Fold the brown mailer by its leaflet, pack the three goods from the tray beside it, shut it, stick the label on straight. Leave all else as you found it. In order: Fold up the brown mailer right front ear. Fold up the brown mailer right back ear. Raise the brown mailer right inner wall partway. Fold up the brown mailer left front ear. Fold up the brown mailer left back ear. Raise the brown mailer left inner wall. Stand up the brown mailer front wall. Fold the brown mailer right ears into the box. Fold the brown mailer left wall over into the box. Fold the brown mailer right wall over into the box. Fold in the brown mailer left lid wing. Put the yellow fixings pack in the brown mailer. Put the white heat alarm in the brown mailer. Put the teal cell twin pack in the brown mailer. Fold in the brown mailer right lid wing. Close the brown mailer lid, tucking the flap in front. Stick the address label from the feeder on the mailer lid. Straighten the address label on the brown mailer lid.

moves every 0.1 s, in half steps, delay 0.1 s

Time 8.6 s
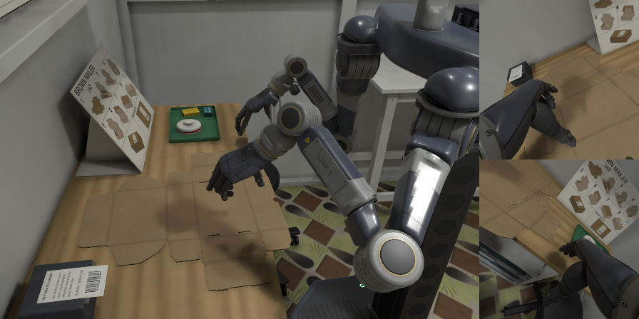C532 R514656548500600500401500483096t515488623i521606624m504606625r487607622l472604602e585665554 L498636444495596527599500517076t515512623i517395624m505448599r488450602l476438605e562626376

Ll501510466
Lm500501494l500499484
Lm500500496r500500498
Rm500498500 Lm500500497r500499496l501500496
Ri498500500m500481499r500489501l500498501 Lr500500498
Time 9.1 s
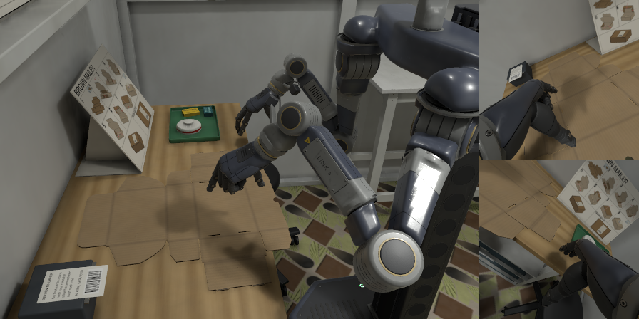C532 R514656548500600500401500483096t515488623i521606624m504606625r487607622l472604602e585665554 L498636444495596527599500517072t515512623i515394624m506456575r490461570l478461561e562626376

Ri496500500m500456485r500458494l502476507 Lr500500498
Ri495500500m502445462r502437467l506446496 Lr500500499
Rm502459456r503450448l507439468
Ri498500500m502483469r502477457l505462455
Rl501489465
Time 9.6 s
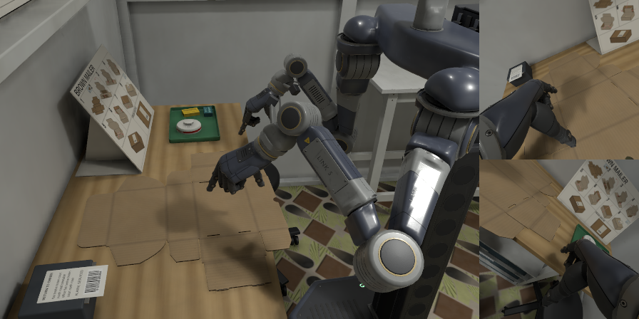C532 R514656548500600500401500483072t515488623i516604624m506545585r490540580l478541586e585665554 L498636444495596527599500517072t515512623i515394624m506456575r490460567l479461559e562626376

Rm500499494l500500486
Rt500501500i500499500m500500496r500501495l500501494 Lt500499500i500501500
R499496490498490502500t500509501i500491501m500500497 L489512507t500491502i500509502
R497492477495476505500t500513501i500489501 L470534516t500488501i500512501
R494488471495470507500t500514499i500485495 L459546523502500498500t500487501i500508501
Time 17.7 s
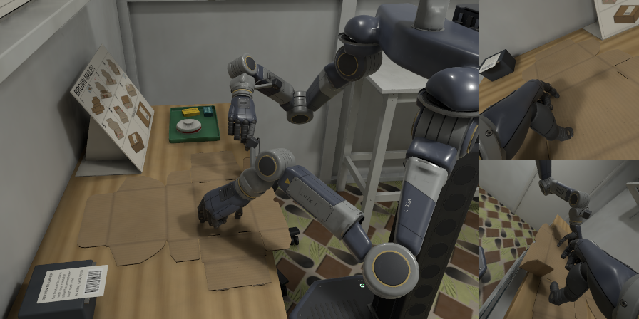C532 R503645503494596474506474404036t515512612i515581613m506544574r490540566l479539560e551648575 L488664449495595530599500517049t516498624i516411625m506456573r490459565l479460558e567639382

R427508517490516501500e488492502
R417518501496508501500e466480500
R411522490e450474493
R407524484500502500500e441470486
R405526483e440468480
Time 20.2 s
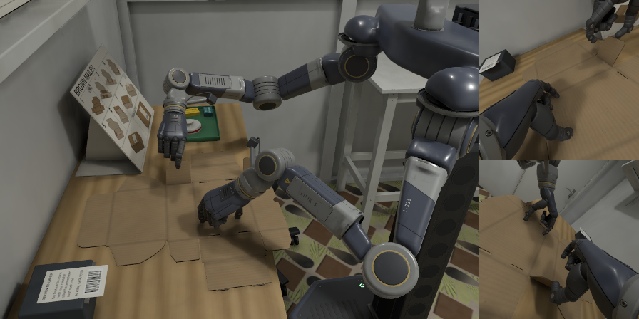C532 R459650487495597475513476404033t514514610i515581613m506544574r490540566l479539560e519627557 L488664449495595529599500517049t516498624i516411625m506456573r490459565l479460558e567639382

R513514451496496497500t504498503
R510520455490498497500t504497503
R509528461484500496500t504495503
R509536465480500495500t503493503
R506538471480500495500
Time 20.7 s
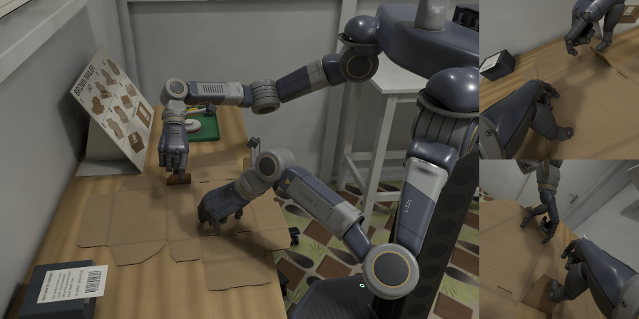C532 R461654474498595470517471406034t517514612i515581613m506544574r490540566l479539560e519629551 L488664449495595530599500517049t517498624i516411625m506456573r490459565l479460558e567640382

R503542476480500497500t499498500
R502532486486500498500
R501514494t498499499
Rt498500500
hold
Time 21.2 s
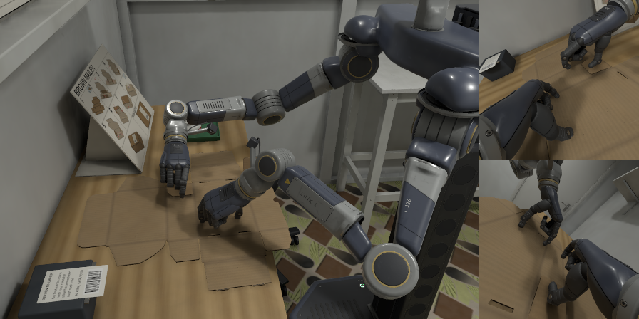C532 R462662468500590457516458411037t517510612i515581613m506544574r490540566l479539560e522635547 L488664449495595530599500517049t516498624i516411625m506456573r490459565l479460558e567639382

Rt498501500
R499482510506500501500
R497452526518500502500e483466522
R493438541524500503500e476452527
R491444553524500503500e480452528
R490456561522500503500t500501500e486458528
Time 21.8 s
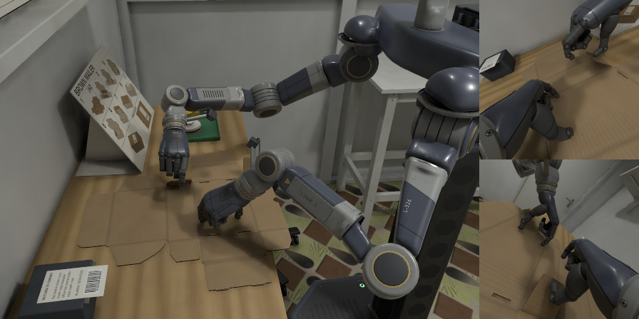C532 R461653474498595468516469406036t515511612i515581613m506544574r490540566l479539560e519629551 L488664449495595530599500517049t516498624i516411625m506456573r490459565l479460558e567639382

R489468571518500502500e492468527
R500484579510502501500e511492540
R517500585500506500500e535520557
R530512591492510499500e552540563
R536514592490512499500e561544560
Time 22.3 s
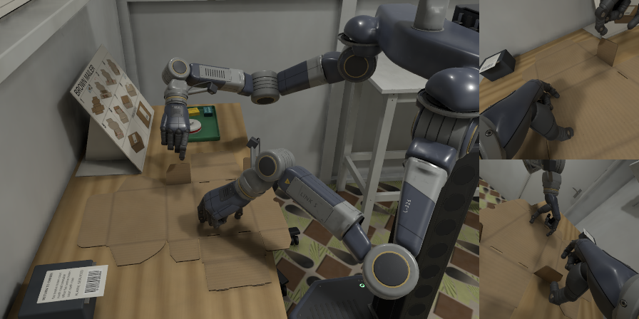C532 R461647495496598480514480403036t515512612i515581613m506544574r490540566l479539560e521625562 L488664449495595530599500517049t516498624i516411625m506456573r490459565l479460558e567640382

R536514592490512499500
R537516590490512499500
R535520583490512499500
R533528573490514501500
R527542552489518505500
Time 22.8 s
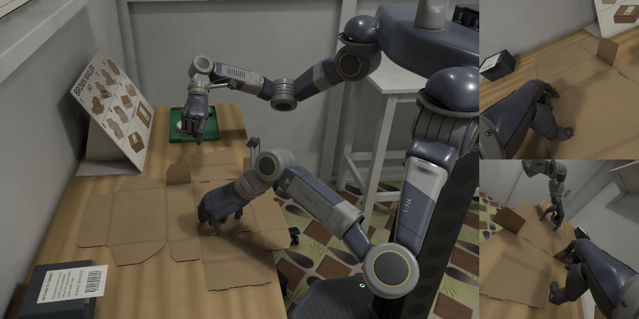C532 R471651520493595470502471404036t515512612i515581613m506544574r490540566l479539560e539638576 L488664449495595530599500517049t516498624i516411625m506456573r490459565l479460558e567639382

R520556529489520509500e573554496
R515556510493516507500
R508546499497508504500
R502530488
R503512478
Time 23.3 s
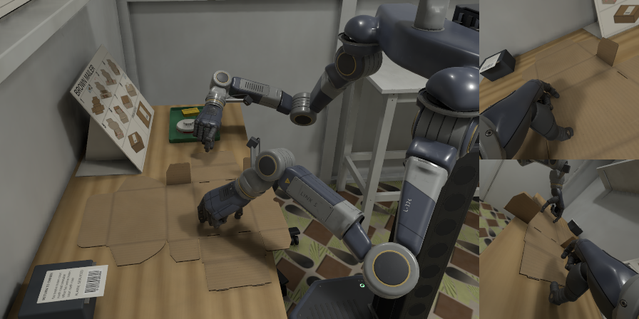C532 R476664527483592464491462408036t515512612i515581613m506544574r490540566l479539560e555650575 L488664449495595529599500517049t516497624i516411625m506456573r490459565l479460558e567639383

R503496478
R502484486t501500500
R504472486500494498500
R507464481504488497500
R508462473507484495500t502503498
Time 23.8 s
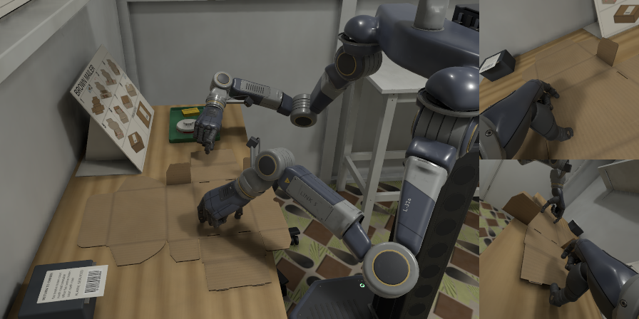C532 R476662525483592465492463407038t513509613i515581613m506544574r490540566l479539560e554650574 L488664449495595529599500517049t516498624i515411625m506456573r490459565l479460558e567639383

R510464467507482495500t503504498
R511468461509482495500t503505498
R512474457509482495500t504506498
R513482451507482495500t504506499e468476500
R515488449506482497500
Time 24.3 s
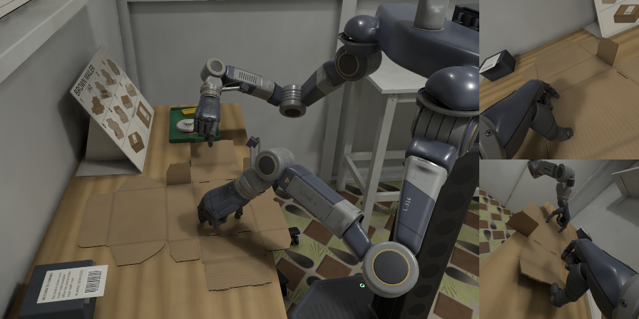C532 R478652519491596472505472404037t513510611i515581613m506544574r490540566l479539560e544642576 L488664449495596529599500517049t515498624i515411625m506456573r490459565l479460558e567639383

R515498448506484497500t504503501
R513506447508488497500
R511510461506492497500t505500502
Rt505498503
Rt505495504
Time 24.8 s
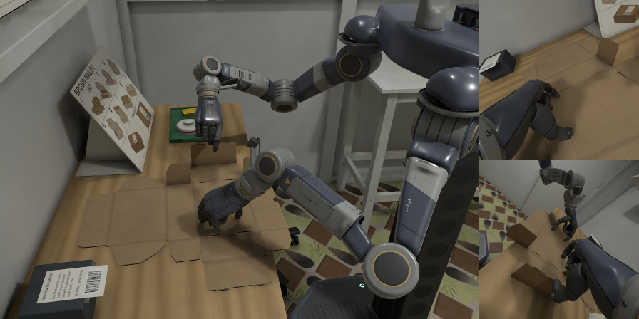C532 R481649508495598478516479404031t514517609i515581613m506544574r490540566l479539560e536637574 L488664449495595530599500517049t516497624i516411625m506456573r490459565l479460558e567639382

Rt505493504
Rt505492504
Rt504491504
R502512498t504491504
Rt504491504
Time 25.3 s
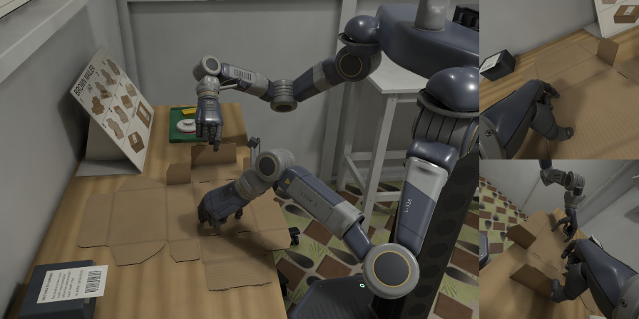C532 R481649507496598479517480404031t515516610i515581613m506544574r490540566l479539560e536637574 L488664449495595530599500517049t517497624i516411625m506456573r490459565l479460558e567639382

Rt504491504
hold
Rt504491503
R502516500t504491504i500501502
R497508524500500498500t504487509i500508512 L504508503494498499500
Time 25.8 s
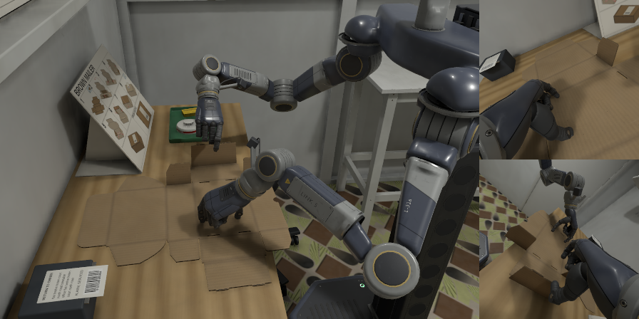C532 R481648507496598479517480404035t515513611i515581613m506544574r490540566l479539560e536637574 L488664449495595530599500517049t516497624i516411625m506456573r490459565l479460558e567639383

R492498557504500499500t501487513i501506512 L508486503490498501500
R491490551502508498500t502492511 L507464505490500503500
R495474520500520500500t502501505i500501502 L508448503489500505500m500500501r500500501l500501501
R499468492500530502500t500503502 L514448500489500505500e470466496
R499470476500534500500t499503500e507500507 L517452496489500505500
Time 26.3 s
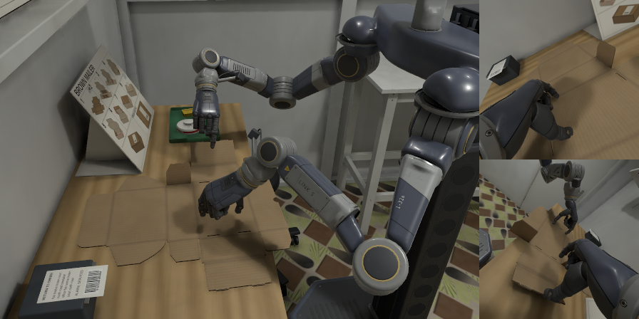C532 R479646516495598482510483402051t517500624i515589625m506544574r490540566l479539560e537635577 L488658449494597522598502517048t515496624i515410625m506456574r490459565l479461559e563636383

R498472471500534500500t497502499 L517464492491508505500
R496472471500536500500 L517478490495522507500
R498476469500536500500t499500500 L522486485497530510500
R500482468500534500500 L529488482499532510500
R502488468497534496500 L531490482499532510500
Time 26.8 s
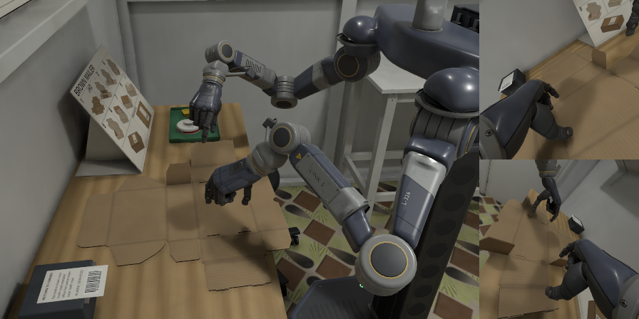C532 R478638509490598485477483404048t515503624i515590625m506544574r490540566l479539560e538636578 L493649447490598516599510503048t515496624i515410625m506456574r490459566l479461559e565632378

R504496470495534491500 L529492482499532510500e559500469
R504506472494532487500 L527492481499534510500e561494470
R504510470492530485500 L529492480499534510500e560494474
R506512469492530485500 L529492480499532510500e557494477
R506514469494532487500 L529492480499532510500
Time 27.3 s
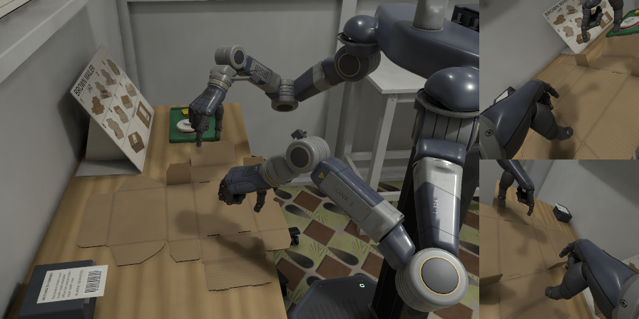C532 R478638500494598483446483417049t515503624i515590625m506544574r490540566l479539560e538638575 L501647442486597518594519471048t515496624i515410625m506456574r490459566l479461559e581631370

R506514471494532487500 L529492482499532510500
R508514471494532485500 L529492482499532510500
R506514471494532485500e492506485 L529492482499534510500
R506514471492530485500e492506485 L529492480499534510500
R506514469492530485500 L529492480497532510500
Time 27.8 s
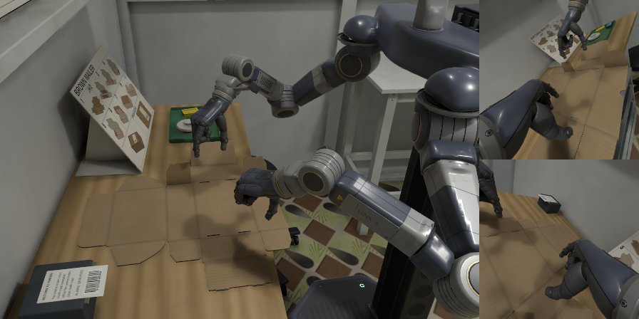C532 R480642492502597478422488439049t515503624i515590625m506544574r490540566l479539560e537641570 L508645437482596522578527444048t515496624i515410625m506456574r490459566l479461559e595630366

R508514471494532485500 L529492482497532510500
R508514473494532487500 L529492482499534510500
R505516474494530487500 L527492481499534510500e516502502
R505528476496526487500 L527490481499532510500e510498499
R504544482495518491500 L529492482497532510500e506502501
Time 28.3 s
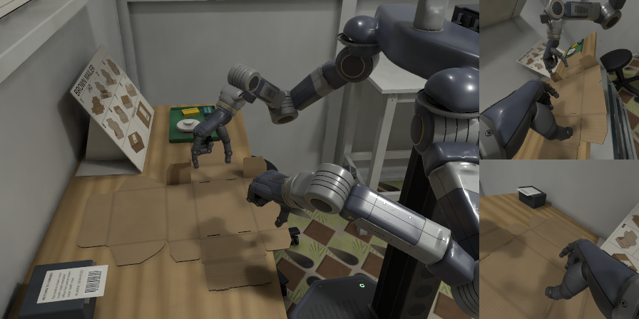C532 R481646483508595470406497466049t515503624i515590625m506544574r490540566l479539560e535643564 L516642431480595526554533422048t515496624i515410625m506456574r490459566l479461559e603631366

R503562490497510496500 L520494488497524508500e502502500
R502576498 L508496497
R502564500 L502500502500502500500
R504540501 L502500502
R502524502
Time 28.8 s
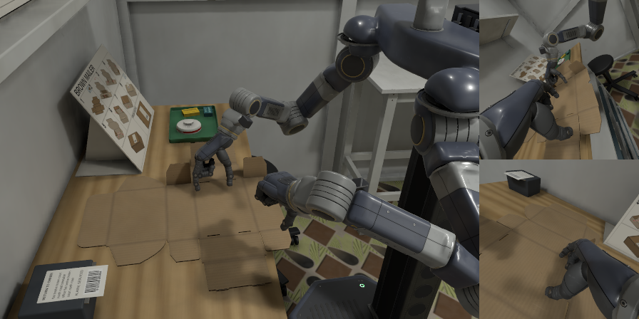C532 R482662480510594467403501474049t515503624i515590625m506544574r490540566l479539560e543652560 L520641428480594528538534414048t515496624i515410625m506456574r490459566l479461559e604631367

R502522502
R502524500e506504503
Rt498501500
hold
Rt497501500i499501500
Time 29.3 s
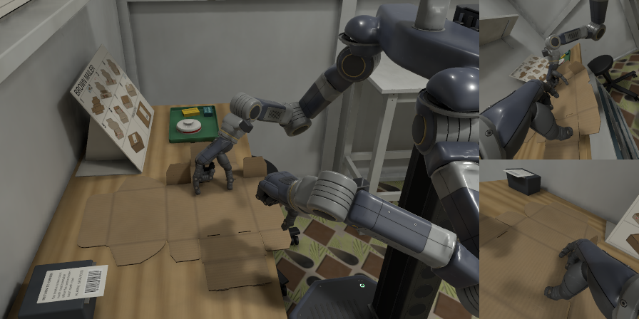C532 R482665480509594466403500474049t517502624i516590625m506544574r490540566l479539560e545652561 L520641429480594528538534414048t515496624i515410625m506456574r490459566l479461559e604631367

hold
Rt496502500i499502500
Rt496503500
L498500502
Rt495503501
Ri499502500 L498500500
Rt495503501 L498500500
Rt494503500i498503500
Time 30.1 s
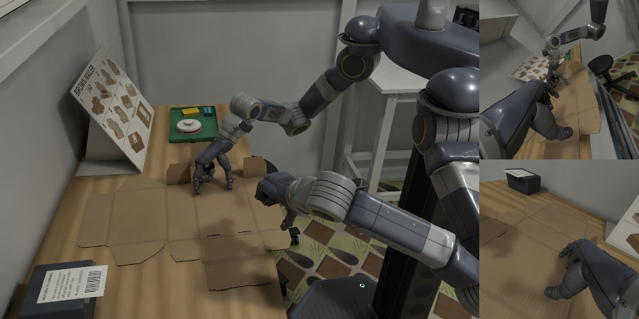C532 R482664480509594466403500474049t517502625i515589625m506544574r490540566l479539560e544652561 L520641428480594528538534414048t515496624i515410625m506456574r490459566l479461559e603631367

R504524501t495502500 L500512502t500498498i500504494
Rt498504500i500497500m500500499r500500499l500500499 L498552502t500495492i500505492
Rt499508500i500492500m500500497r500500497l500500497 L498584500500498502500i500504492e530542530
Rt499506500i500494500l501500497 L498588502501494508500t499497494i500503493e545548540
Rt498505500i499496500m500500497r500500497 L499574504500490512500t500497496i500501499
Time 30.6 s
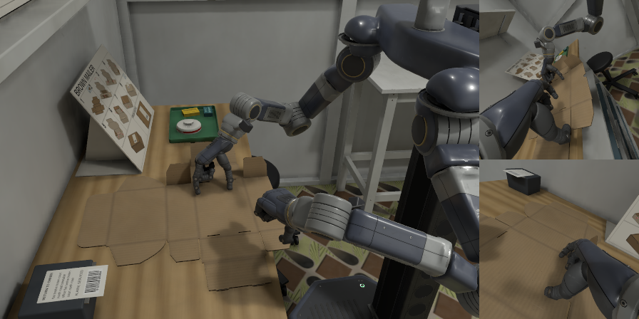C532 R482664480509594466403500474049t517502624i516589625m506544573r490540564l478539558e545652561 L519654428478593528539535415040t515491617i515416617m506456574r490459566l479461559e607637370

Rt498504500i499498500m500500497r500500497l501501498 L499556506501492508500t500493498i500506499m500500499r500500499l500499499
Rt498503500r500501498 L499538510t500498497i500500499m500501500r500500501l501500500
Ri499498500m500500499 L496518518t500496500i501504499m500500499r500500499
Rt498502500i499499500m500500501r500500501l500500501 L497500522t500493499i501507498m500500497r500500497l500500498
Rm500500502 L498486516t500491499i501509497m500500497l500500497
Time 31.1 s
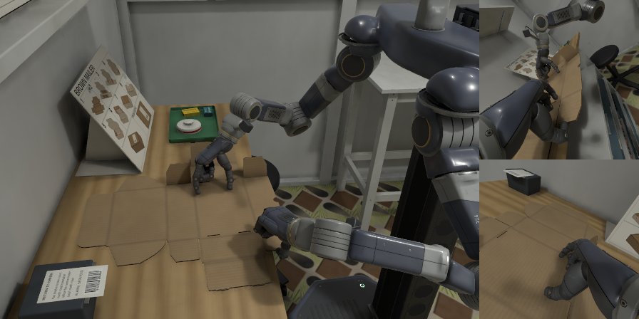C532 R482665480509594466403500474050t517502624i516589625m506544569r490541561l479540555e545652561 L518665431472592528541537417034t515487614i516421614m506456573r490460565l479461559e613645379

Rt498502501r500500502l500499502 L498476512500502500500t501495500i500502499m500500497r500500497
Rm500500502 L500468516496510497500t502501498i499492500m500500503r499500502l500500502
L499462524493518493500t502500497l500500502
Rt498501500i499500500r500500501l500500501 L498462532493520491500r500500502e440462462
Rm500500501 L500466534493518493500t502498498r500500502l500500501e441464470
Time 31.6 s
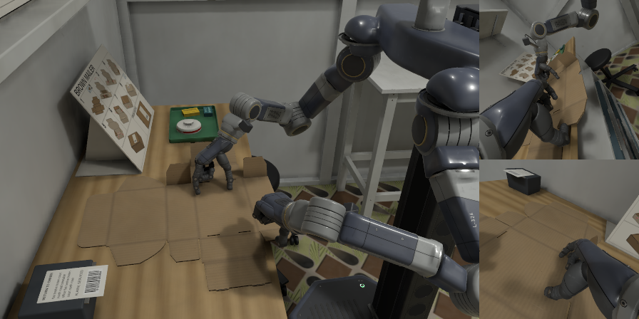C532 R482665480509594466403500474049t517502624i516589625m506544572r490541564l479539558e545652561 L518658435477594526534532412037t514490612i515419613m506457574r490460565l479461559e606641374

L501472538493518493500e440468478
L500478542493518493500e438472484
Rr500500501 L498484544495518493500t503499500e437474492
L498492546495516495500t503499500
L497498550496512497500t503499501
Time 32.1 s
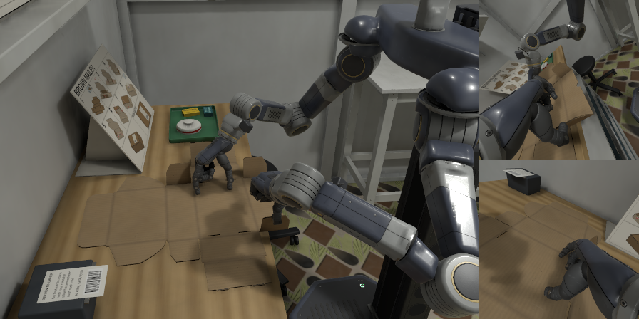C532 R482665480509594466403500474050t517502624i516589625m506544573r490540565l478539558e545652561 L518651444487597522520524405035t514488610i515418613m506456574r490460566l478461559e589632368

L495504552502506498500
L494508548508502499500t501500501
L494516544512500502500t500500501
L495526538518500504500e511536522
L494534531520500505500
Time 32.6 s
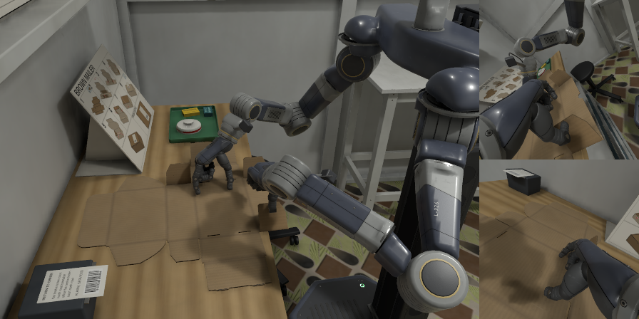C532 R482665480509594466403500474050t517502624i516589625m506544573r490540565l478539558e545652561 L517654457488595528516529406036t517488611i515418613m506456574r490460566l478461559e580634372

L495540526520500503500t499500501
L497538520516500502500
L499522510510498503500
Lt499500500
L500500500500500500500
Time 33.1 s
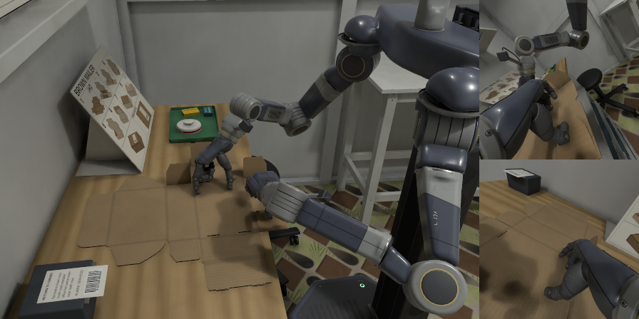C532 R482665480509594466403500474049t517502624i516589625m506544573r490540565l478539558e545652561 L516662463485590541516543411036t516488612i515418613m506456574r490460566l478461559e586644378

hold
L500498498498500500500t501495495i501505495
R504526499 L503494492492500501500
R504528499 L506490489488498502500
R504530499 L508488487486498502500t500497498i500503499
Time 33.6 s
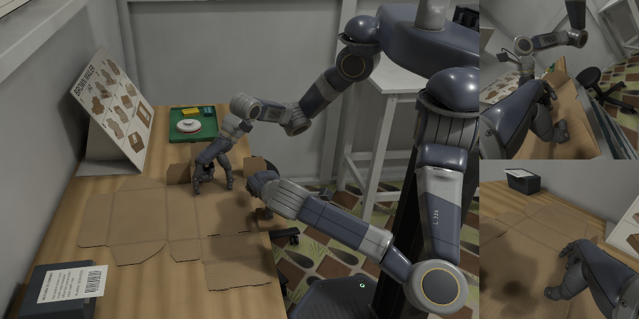C532 R482665480509594466403500474050t517502624i516589625m506544573r490540565l478539558e545652561 L516661461485592536516539409028t516483608i516423608m506456574r490460566l478461559e586643377

R504532499 L508488483486498502500t501495499i501505500
R504534499 L507488475483498506500i501505500
R504536499 L506488471481496510500t501496500i501505500e510472473
L508490469480496512500i500505500e511470475
L508492469480496512500i500505500
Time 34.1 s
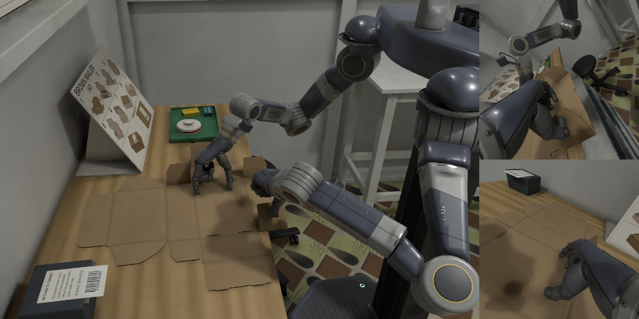C532 R482665480509593466403500474050t518501624i516589625m506544573r490540565l478539558e545652561 L518658454478595520517524404020t517478606i517430608m506456574r490460566l478461559e586637372

L506496471480498512500t500499500i500505500
L506500473483498510500t501497500i501505500
L506502473483498510500t501496500i501505500
L504502472485500510500t501496500i501505500
L502502482491500505500t500496500i500505500
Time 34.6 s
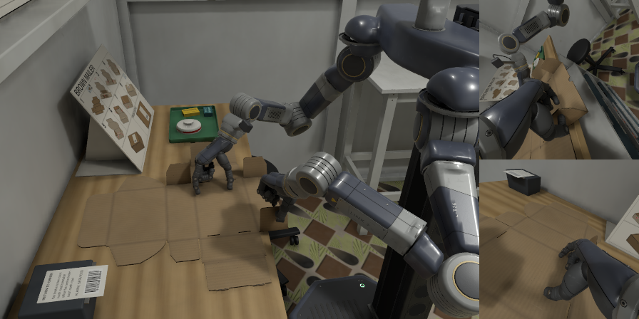C532 R482665480509593466403500474050t518501624i516589625m506544573r490540565l478539558e545652561 L520657446468595503517509402012t518474607i518437608m506456574r490460566l478461559e591631367

L499502490498500502500t500496500i500505500
L499502492500500502500t500496500i501505500
L499502492t500496500i501505500
L497500494t500496500i501505500
L497500496500500500500t500496500i500505500
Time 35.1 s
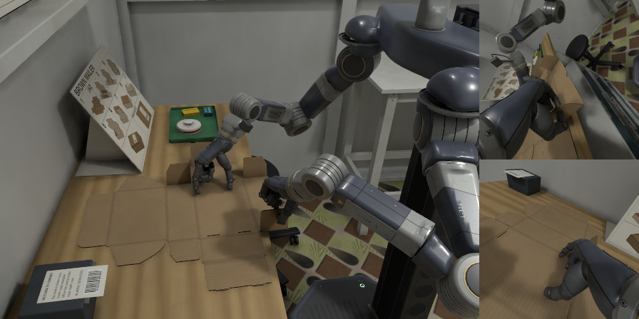C532 R482665480509594466403500474050t518502624i516589625m506544573r490540565l478539558e545652561 L521657442465594501517507402002t518468607i519445608m506456574r490460566l478461559e595631367

Lt500496499
Lt500496499i500502499
Lt500500499
L496500501501500496500t501495496i502508495m500500498r500500498l501500499
L488496500502500482500t502488493i503513491m500500497r500500497l501500497
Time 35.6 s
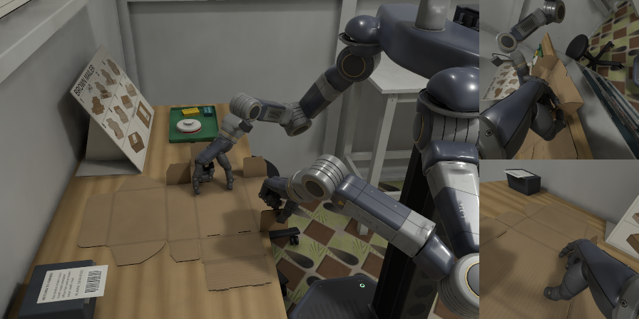C532 R482665480509594466403500474050t518502624i516589625m506544573r490540565l478539558e545652561 L521657442466594501517507402000t518464606i519448608m506456574r490460566l478461559e595631367

L480492497504502470500t502484491i504515489m500500497
L476492497505502464500m500500497r500500497l501500497
L476492497505502464500t502484491i504515489m500500497r500500497l501499497e437470500
L474494495507502465500m500500497e441472504
L473496494507502465500m500500497r500500497l500500498
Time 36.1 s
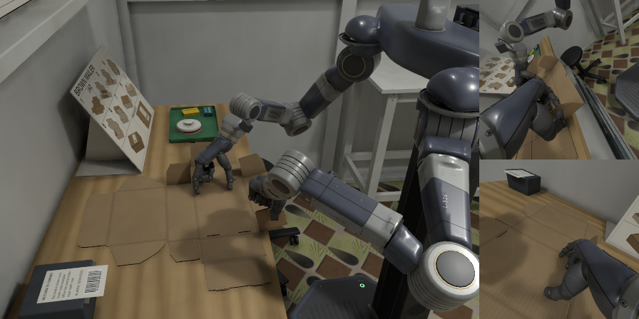C532 R482665480509594466403500474050t518502624i516589625m506544573r490540565l478539558e545652561 L517655442494600506517507402000t518463606i519450608m506456569r490460561l479460555e581625366

L473496494504502466500m500500497l500500498
L473498494504502466500m500500497r500499497l500500498
L473502494505502464500
L472504496505502464500m500500497r500499498l500499499
L473506494505502464500e450486528
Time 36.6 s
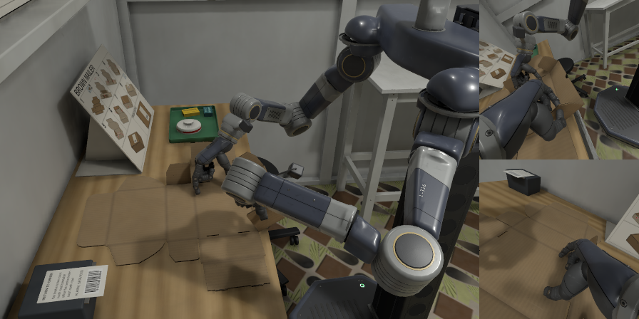C532 R482665480509594466403500474050t518502624i516589625m506544573r490540565l478539558e545653561 L513654441528595512517507402000t518463606i519450608m507456565r490459558l479460552e566621370

L473508494505502464500e452486530
L474510495505502464500i504516488m500499499r499499499l500499499e451492534
L474512495505502464500e453496538
L474514495505502464500
L478514495504502470500r500498499
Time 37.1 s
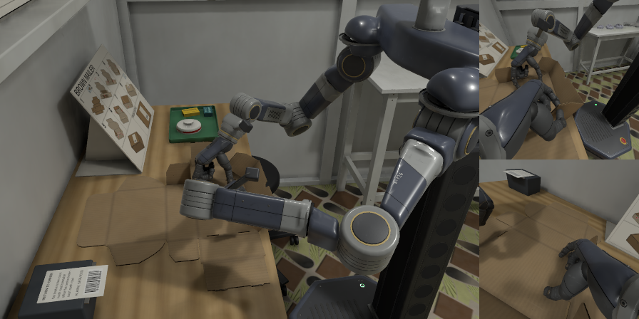C532 R482665480509593466403500474050t518502624i516589625m506544573r490540565l478539558e545653561 L508654440558580516517507402000t518464606i519450608m507455562r490458556l478458551e552618379

L488510496500502482500
L496508497499500494500
hold
hold
hold
L498502500500500500500
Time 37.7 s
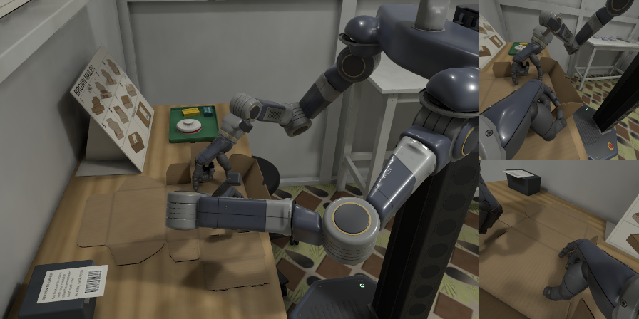C532 R481665480509593466403499474050t518502624i516589625m506544573r490540565l478539558e545653561 L506654440566573517517507402000t518464606i519450608m507455562r490457556l478458551e547618385

hold
hold
hold
L498500500
hold
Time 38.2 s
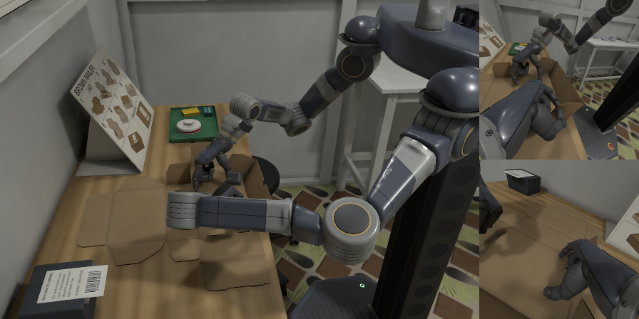C532 R481665480509593466403499474050t518502624i516589625m506544573r490540565l478539558e545653561 L506654440566573517517507402000t518464606i519450608m507455562r490457556l478458551e547618385

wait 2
Lt501486491i503513489
L496504497t500494497i501506496
L497508496t500501500i500499500
Lt500502500i500498501
L498506498t500504500i500497501
Lt500505501i500496500
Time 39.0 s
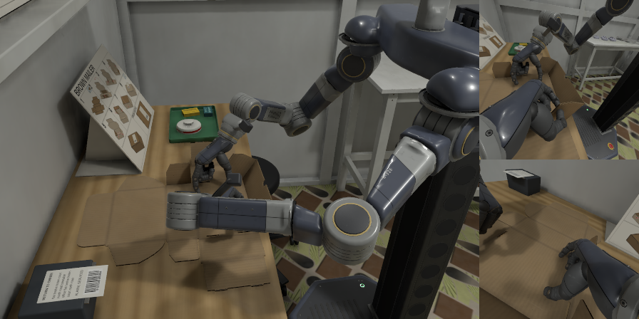C532 R481665480509593466403499474050t518502624i516589625m506544573r490540565l478539558e545653561 L506655440566573517517507402000t519465606i519449609m507455562r490457556l478458551e547618385

Lt499509500i498487499m500501504r500502504l500501503
Lt498515501i497481499m500501506r500501503
Lt496517507i496476503m500500507r500502507l501502506
Li497482505m500500506r500501504
Lt498507503m500500506r500500504l500500503
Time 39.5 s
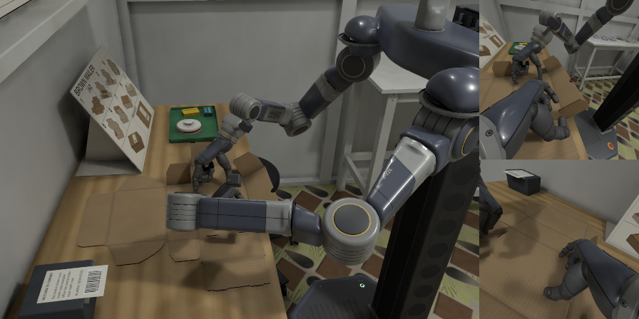C532 R481665480509593466403499474050t518501624i516589625m506544573r490540565l478539558e545653561 L506655439566573517517507402024t517481609i516428609m507456568r490458560l478460554e547618385

Lt500503499i500497501r500500502l500500502
Lt499502499r500500502
Lt500501500
Lr500500501l501500501
L498500500t501500500r500501501
L496498499
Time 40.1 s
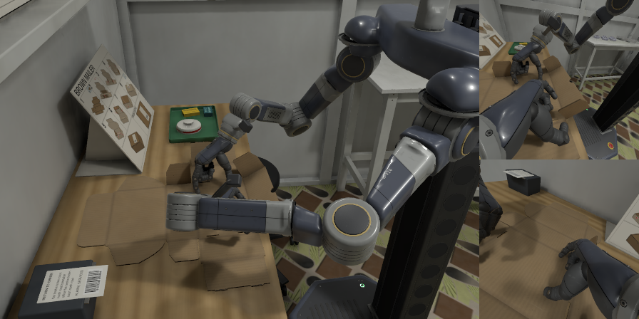C532 R481665480509593466403499474050t518501624i516589625m506544573r490540565l478539558e545653561 L506655439566573517517507402036t515488612i515419613m507456574r490459565l478461559e547618385

L494496499r500501501l500500501
L492494499
L478486495
L461478489
L460478485499496508500
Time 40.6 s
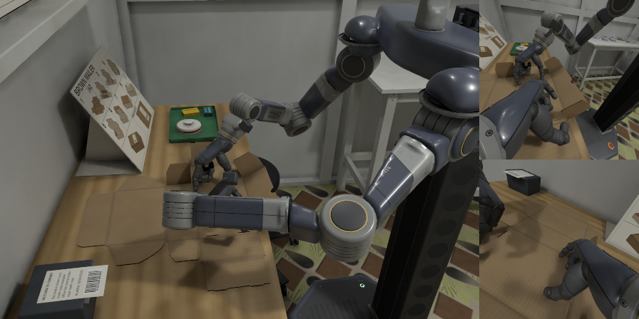C532 R481665480509593466403499474050t518501624i516589625m506544573r490540565l478539558e545653561 L503653439566573517517507402036t515488612i515419613m507456574r490460566l479461560e545616387

L468484484500492516500
L478490481501490524500
L486492480500488528500e536496456
L488494480502486531500e541498453
L488496480502486531500e546508458
